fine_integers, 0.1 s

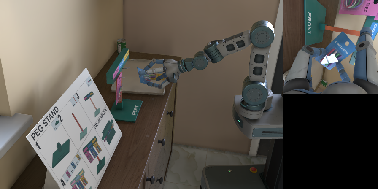R 621 4 154, 88 -23 -42, 19 -63 75, 52, tips 0 -33 158, 114 0 146, 0 38 158, -111 0 149. Base. Camera 753 1567 931, -5 -87 -49, -100 5 2
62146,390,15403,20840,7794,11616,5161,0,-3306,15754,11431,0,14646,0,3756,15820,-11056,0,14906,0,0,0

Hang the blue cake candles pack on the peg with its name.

62977,1733,15776,21034,6183,13033,3720,0,-2802,15625,11437,0,14591,0,2922,15608,-11114,0,14869,-18,0,0
